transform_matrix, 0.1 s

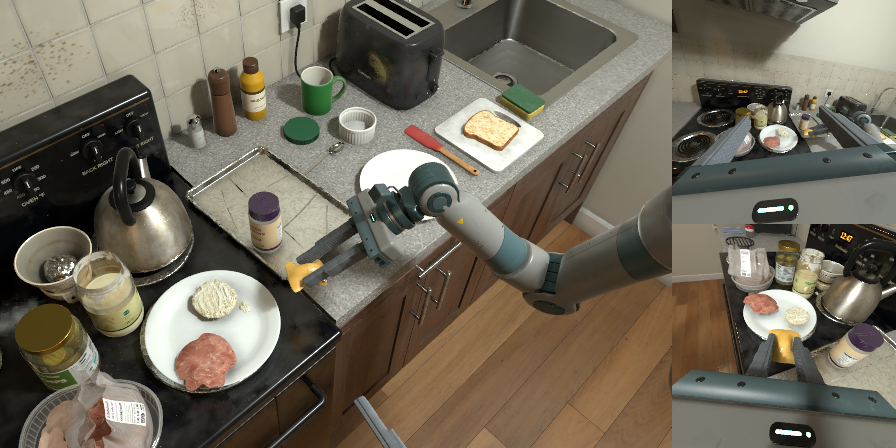R 605 -346 117, 78 25 -58, 31 -95 0, 34. L 581 63 390, 51 -85 -15, -79 -53 29, 128. Camera 566 253 963, -1 -64 -77, -100 -3 3
right matrix: 0.548 0.306 0.778 0.605 0.176 -0.952 0.251 -0.346 0.818 -0.001 -0.575 0.117; gripper: 0.034
left matrix: 0.324 -0.795 0.514 0.581 0.034 -0.533 -0.846 0.063 0.946 0.291 -0.146 0.390; gripper: 0.128

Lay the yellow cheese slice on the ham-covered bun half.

right matrix: 0.518 0.404 0.754 0.626 0.230 -0.915 0.332 -0.319 0.824 0.002 -0.566 0.121
left matrix: 0.323 -0.795 0.513 0.580 0.034 -0.532 -0.846 0.063 0.946 0.290 -0.145 0.390
